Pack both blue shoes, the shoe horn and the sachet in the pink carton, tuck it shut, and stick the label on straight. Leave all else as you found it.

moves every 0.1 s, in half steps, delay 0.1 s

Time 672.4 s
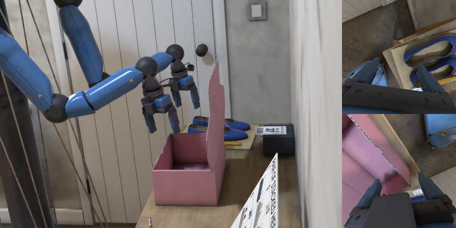C521 R478667651516599502421511560094e393633641 L500682752514599500571490431094e416643736

hold
R500494500 L500494500
R500482500e500482500 L500482500e500482500
R500466500e500464500 L500466500e500464500
R498454501e500456500 L498454501e500456500
R498448501e503456501 L498446501e503458501
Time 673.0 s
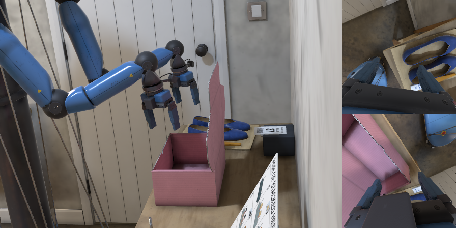C521 R478660651516599502421511560094e394627641 L500675752514599500571490431094e416637736

R498450501e503458501 L498450501e503460501
R500458500e500460500 L500460500e500460500
R500462500e500460500 L500464500e500460500
R500464500e500460500 L500462500e500460500
R500470500e497462499 L500470500e497460499
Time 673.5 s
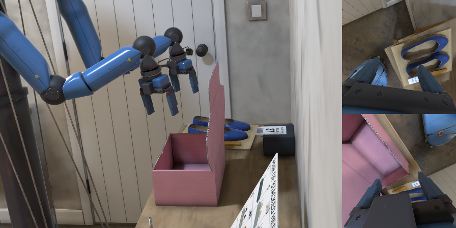C521 R478648651516599502421511560094e394616641 L500663752514599500571490431094e416625736

Re496474500 L500484500e497474499
hold
hold
hold
R500496500
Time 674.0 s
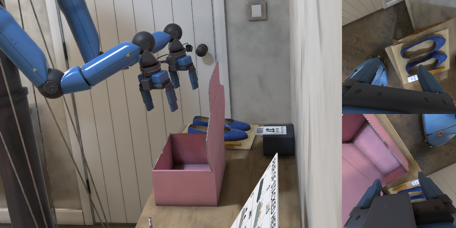C521 R478647651516599502421511560094e393612641 L500661752514599500571490431094e416622736

hold
B503496505
B510487516
B518476528
B525467538
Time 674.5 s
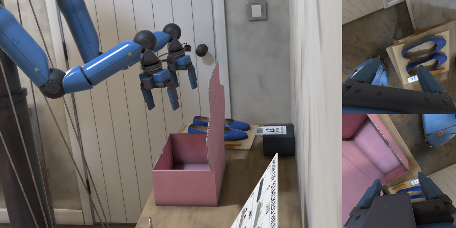C521 R481646652516599503418512556094e397612636 L498661753514599500574489434094e415622732

B529462545
B532459549
B532459549
B529463545
B524469538
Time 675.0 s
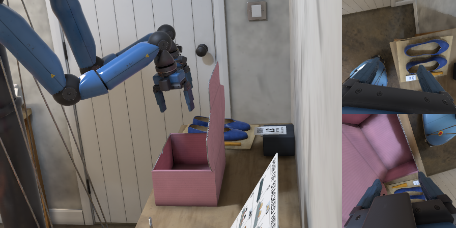C521 R494647646515599506409511540094e413612618 L492660749514599504586490449094e414622715

L498502505 B518477529
B510487517
hold
hold
hold
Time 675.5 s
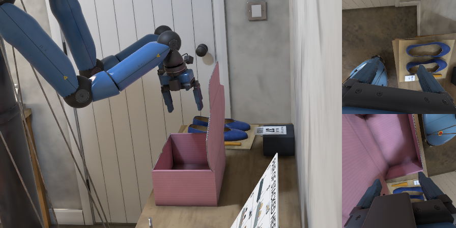C521 R497646647514599507407511536094e418612613 L490661749514599504588490453094e414622710

hold
hold
hold
R500502474502480495460 L505504491495476498460
R494502450502456490460 L507508486490450496460
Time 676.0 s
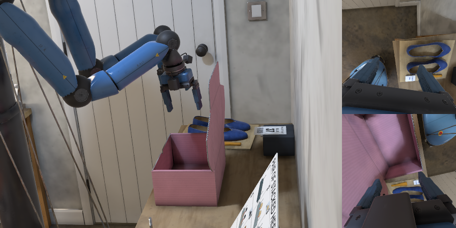C521 R497647644515598508405512530094e417613612 L491661748514599504591489460094e414622710

R489504424503434486460 L508512479483428492460
R486504406504418483460 L512514473480408489500
R487506397502412480460 L516516471476400490460
R489506394502412473500 L518516471475398491460
R491506397500414470500 L516518471473400494471
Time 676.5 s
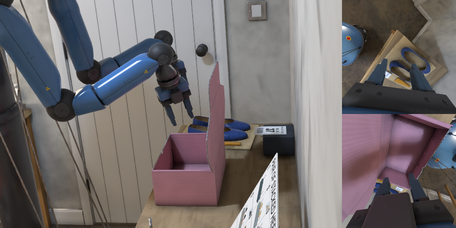C521 R494648619521594525414530459036e406619598 L494665742521598499588481544043e411623708

R490506400497416467500 L516518471472402495500
R489504403492418462500 L515516474472404495500
R489504403491420458500 L516516476470404495500
R488504401490424456500 L515516474468404496500
R488506401489426453500 L514516472466404497500
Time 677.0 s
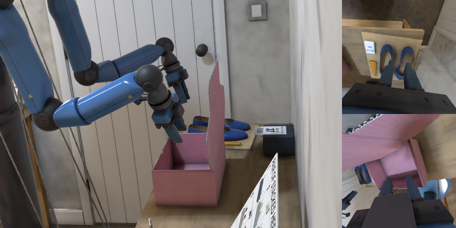C521 R491649592531586540481547414036e400621589 L499670734528596495515501599028e409623706

R490506400485428450500 L514516472464404498500
R492504399483430449500 L515516474463406500500
R492504399479432446500 L517516473461406501500
R490504400476434443500 L517516473460404502500
R491502413478444448500 L516516471458404503500
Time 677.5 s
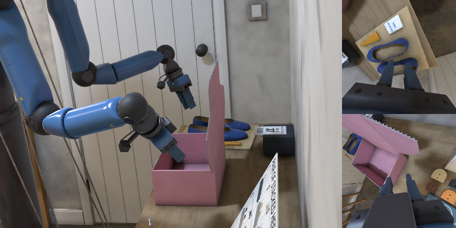C521 R488651561543574551563516424036e400620580 L504676726536593489426535558028e408623705

R493500431483458460500 L516516471456404504500
R495500458489476474500 L514516472454404504500
R498500486495490489500 L514518472452404505500
L516518471450406506500
L515518474451408508500
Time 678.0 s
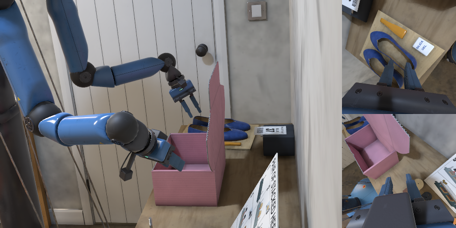C521 R487651553546570554576500435036e401618575 L508680718542589485412537471028e407623704

L515516474449408509500
L514514472447410509500
L514512477456424508500
L510510483466442506500
L506506489479464502500
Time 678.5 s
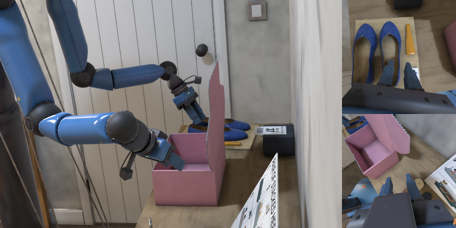C521 R487651553546570554576500435036e401618575 L512684712549585482459504409028e406623704

L500502496492486501500
hold
L501498502
hold
hold
hold
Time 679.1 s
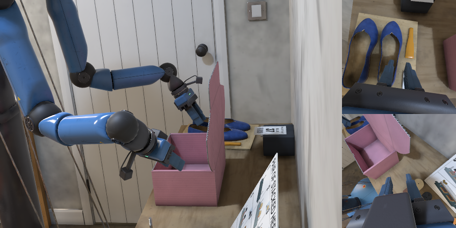C521 R487651553546570554576500435036e401618575 L512684711549585481464500407028e406624704

L499500503
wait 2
L502500499
L508512499
L516526496499500498500
L521536493
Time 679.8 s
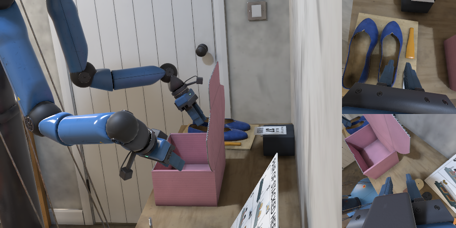C521 R487651553546570554576500434036e401618575 L513686712549585481464500407028e408623704

L523540492
L519534494
L515526494
L513522495
L511518495
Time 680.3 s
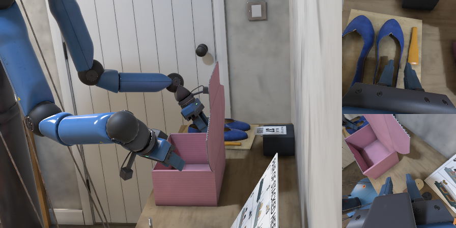C521 R487651554546570554576500434036e401618575 L519696710550585481464500407028e415622705

hold
L500502500
L498500501498500501472
hold
hold
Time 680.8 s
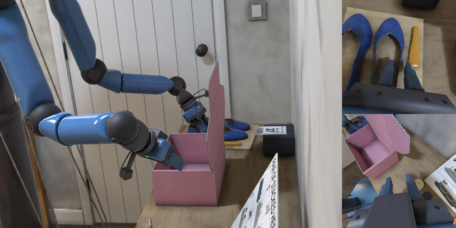C521 R487651553546570554576500435036e401618575 L520698709550585481464499407028e416622705

hold
hold
hold
hold
hold
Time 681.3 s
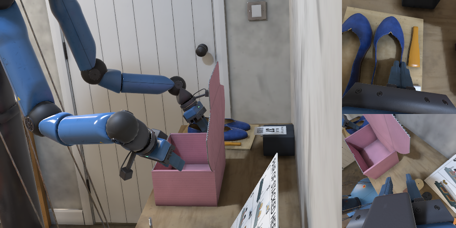C521 R487651553546570554576500435036e401618575 L520698709550585480464499407004e416622705

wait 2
L500476500
L497454499502504499500
L485442495502522499500
L472440495500540500500
L465442493500548500500
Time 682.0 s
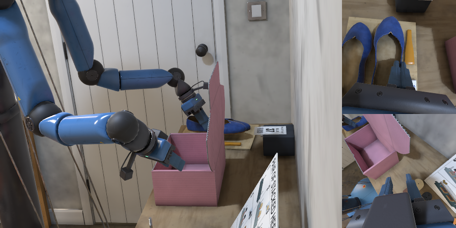C521 R487651553546570554576500435036e401618575 L517686709546585474450500413004e413623705

L462450492500550500500
L463454485498552501500
L466454477498554501500
L471456467500554500500
L473460457500552500500
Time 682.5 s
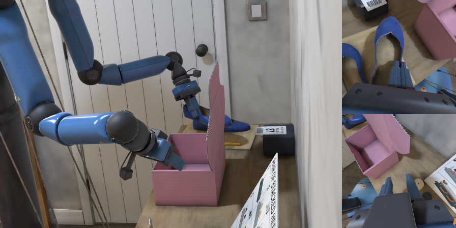C521 R487651554546570554576500435036e401618575 L507673703527585455415500448004e414622706

L476462445500552500500
L478466433498554501500
L482472416498550501500
L485476404500546500500
L488484396500538500500
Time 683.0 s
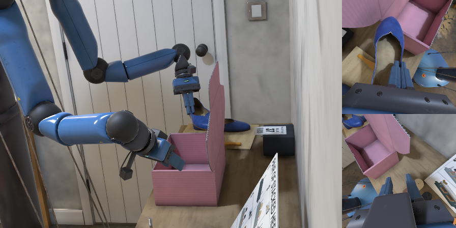C521 R487651554546570554576500434036e401618575 L501665683503585448400499492004e420621704

L494490394498530501500
L496496393497522499500
L498500394497518499500
L500502393498516501500
L500504393498514501500
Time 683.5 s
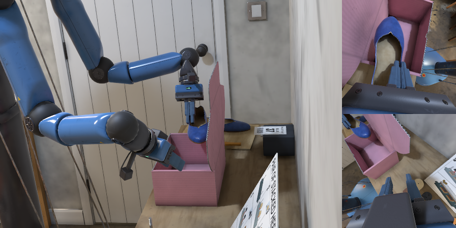C521 R487651554546570554576500434036e401618575 L500665651491585448401499516004e427619697

L501504395499514498500
L500502402499514498500
L499500420497512499500
L500500444498508501500
L501500471
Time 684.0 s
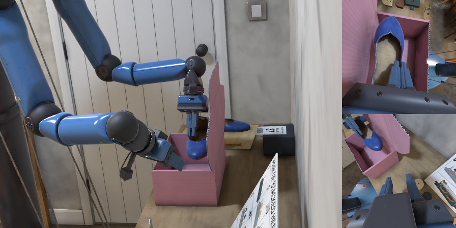C521 R487651553546570554576500434036e401618575 L500666630485585450403499526004e434615688

L501498491
hold
hold
L499520503
L501542502500502500500
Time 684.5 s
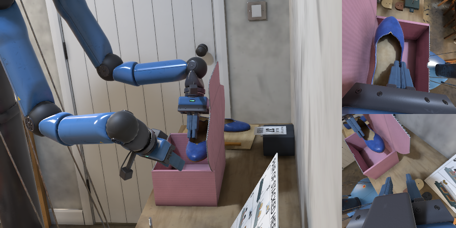C521 R487651554546570554576500435036e401618575 L500669630485585450404498526004e434615688

L504556500
L507564501
L507568501
L508566499
L506562499
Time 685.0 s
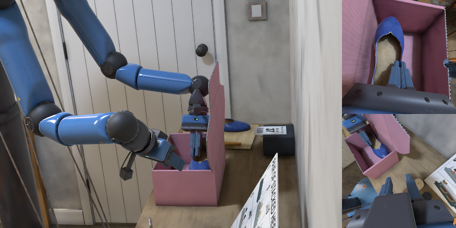C521 R487651553546570554576500434036e401618575 L502686629484585450404498527004e440612686

L506558499
L504546500
L503534501
L501524502
L500518500
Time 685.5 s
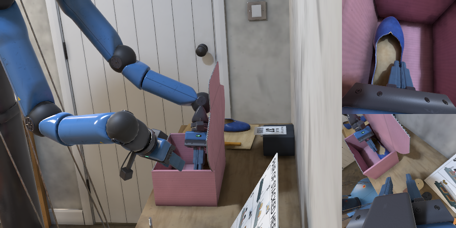C521 R487651553546570554576500434036e401618575 L503698629484585450404498527004e448607683

L500510500
L500504500502500499514
hold
hold
hold
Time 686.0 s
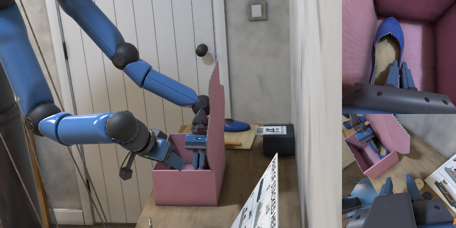C521 R487651553546570554576500434036e401618575 L503699629485585450404498527018e449605682

hold
hold
hold
L500478500
L500454500
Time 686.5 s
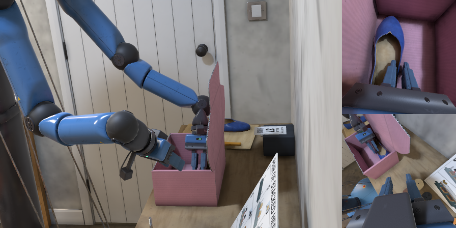C521 R487651553546570554576500435036e401618575 L503696629485585450404499527018e447607683

L496430502500498500500
L493412505
L491406519500488500500
L492408538500474500503
L497426564500464500500
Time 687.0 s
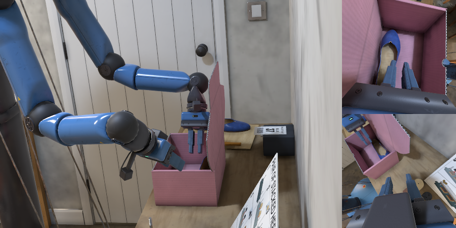C521 R487651553546570554576500435036e401618575 L502673635493586449401500513018e432617690

L503450588500458500506
L508474601500458500500
L512490606498458501505
L514502609498460501500
L516506608500460500500
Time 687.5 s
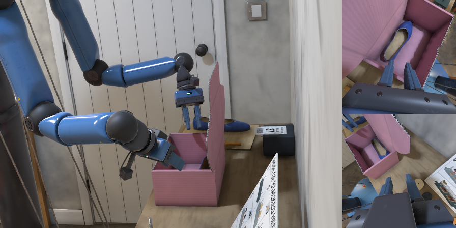C521 R487651554546570554576500435036e401618575 L504668661511585449402499478027e418622699

L518510610502458499500
L520512609502460499500
L522516608500460500500
L524520607500458500500
L525524609502458499500
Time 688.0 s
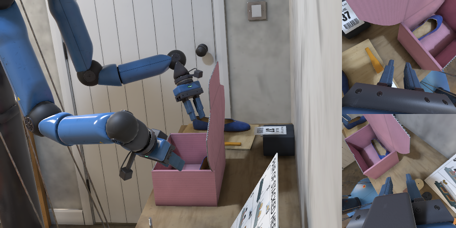C521 R487651553546570554576500435036e401618575 L509671690530585457418499443027e413623704

L525524609502460499500
L524524607502460499500
L522524608502458499500
L523522610502458499500
L525522611502460499500
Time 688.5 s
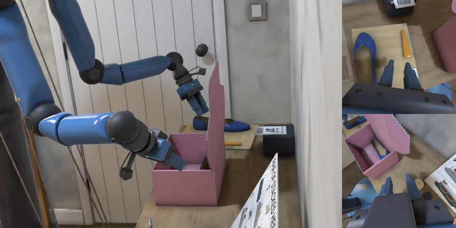C521 R487651553546570554576500435036e401618575 L516678720544585472446500416027e415622708

L525524609502460499500
L521522606501460497500
L516518589501468497500
L513514566500476500500
L508506538500484500500
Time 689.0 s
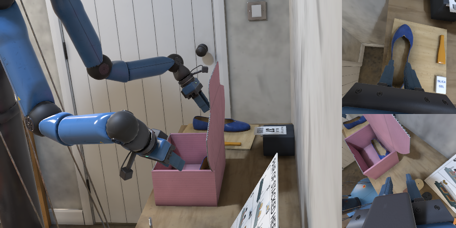C521 R487651554546570554576500435036e401618575 L521684745551585486475500403027e422620715

L502502514502494499500
L501500502
hold
hold
hold
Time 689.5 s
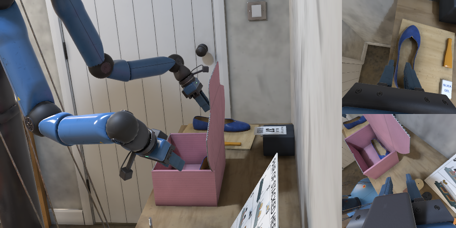C521 R487651553546570554576500435036e401618575 L521684747552585488477501403027e422620715

L508514499
L518528497
L524538494499502503500
L524542494
L522536495
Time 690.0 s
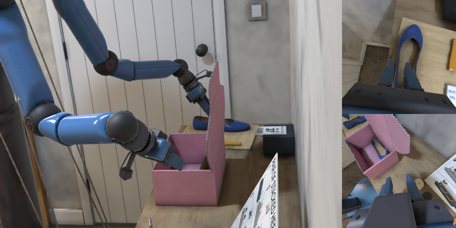C521 R487651553546570554576500434036e401618575 L526692746551585488476500403027e429617718

L517528495
L514522496
L510518498
L506510499
hold
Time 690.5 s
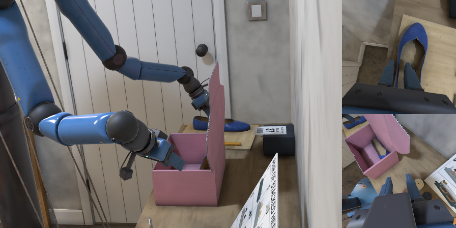C521 R487651553546570554576500434036e401618575 L530698745551585488476500403027e435614720

hold
L497500499500500500473
hold
hold
hold
hold
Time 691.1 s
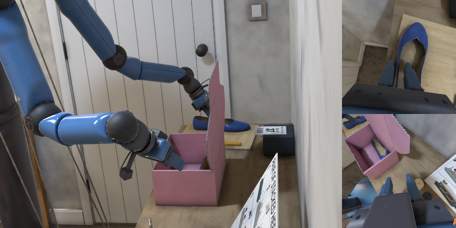C521 R487651553546570554576500435036e401618575 L530698745551585488476500403013e435614720

hold
hold
hold
L500476500
L497452497500504500500
L491436489499522498500
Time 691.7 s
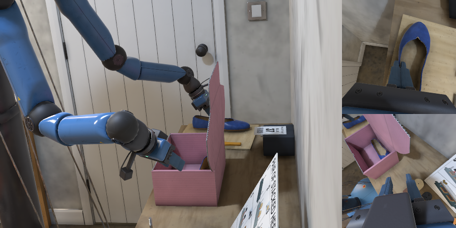C521 R487651554546570554576500435036e401618575 L530693745551585487475500403004e432615719

L482432477499538498500
L478434468500546500500
L474440459500552500500
L470444441498552501500
L469450422498548501500
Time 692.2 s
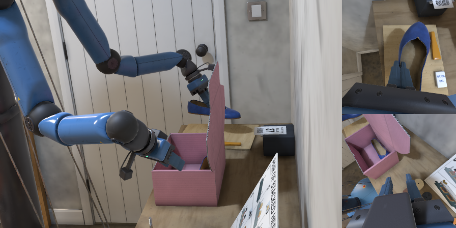C521 R487651554546570554576500435036e401618575 L523676735541585468437501422004e428617717

L468462405497542499500
L470470398497534499500
L468476394498530501500
L471478395498528501500
L471480395498528501500
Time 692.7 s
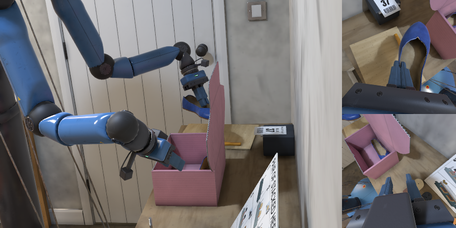C521 R487651553546570554576500434036e401618575 L515668710529585457417500444004e422620709

L471482395498528501500
L472486394497528499500
L474488394497526499500
L472492394498526501500
L472494394498528501500
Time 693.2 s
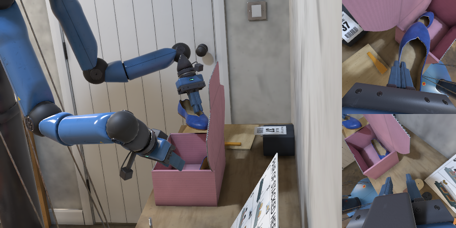C521 R487651554546570554576500435036e401618575 L508664681517585451405500467004e418622703

L474498394498528501500
L477500395500526500500
L477502395500526500500
L477502395497526499500
L478502396497526499500
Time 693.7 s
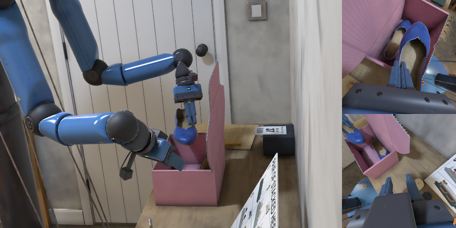C521 R487651554546570554576500434036e401618575 L500665649503585448400500495004e421621697

L478502403498524501500
L482500421498520501500
L487500445498514501500
L494500470
hold
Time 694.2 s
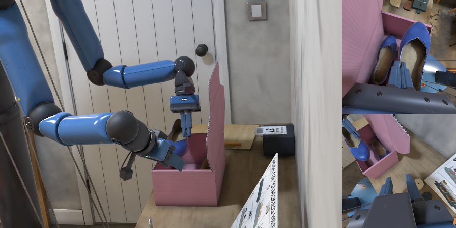C521 R487651553546570554576500434036e401618575 L496665631494585448401500511004e425619691

hold
hold
L501518502
L502538504
L501554502
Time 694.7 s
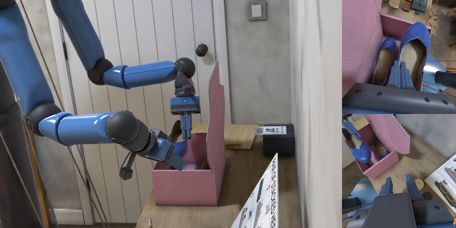C521 R487651554546570554576500435036e401618575 L496668631494585448401500511004e425619691

L501564502
L500568500
L500566500
L500564500
L499560503
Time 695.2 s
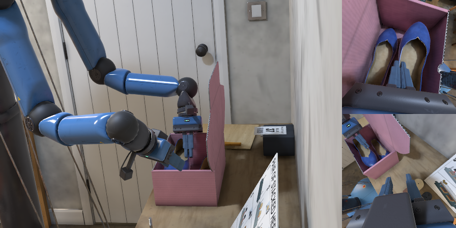C521 R487651554546570554576500434036e401618575 L497687631494585447401500511004e428618690

L499548503
L500532500
L500524500
L498520501
L500510500
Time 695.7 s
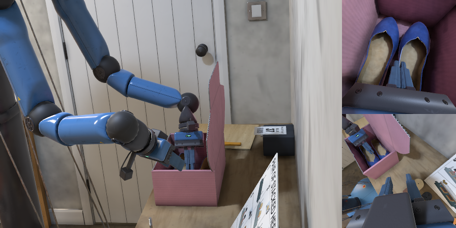C521 R487651553546570554576500434036e401618575 L496698631494585448401500511004e431617688

L500502500500500500514
hold
hold
hold
hold
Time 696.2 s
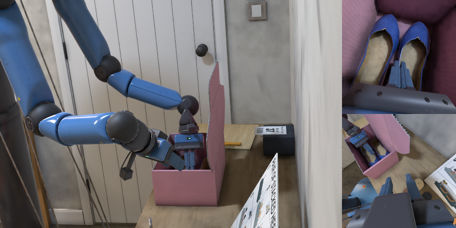C521 R487651553546570554576500435036e401618575 L496699631494585448401500511018e432616688

hold
hold
hold
L500478500
L500452500
L500428500
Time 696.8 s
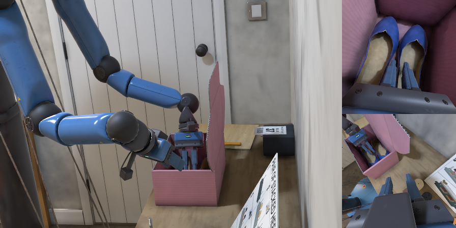C521 R487651553546570554576500435036e401618575 L497692631494585448401500511018e429617689

L502412504500498500500
L512406517499484498500
L522412532497468499505
L529432553498456501500
L532454571498452501517
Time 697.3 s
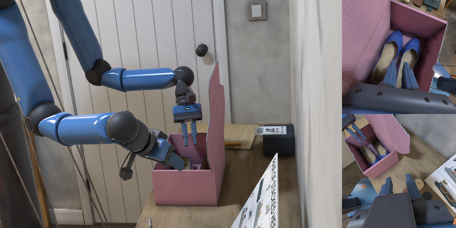C521 R487651553546570554576500435036e401618575 L501671638507585447401501489023e421621694

L530474585497450499500
L527490595497450499512
L526502597497450499500
L529508599499450498507
L530516596499450498500
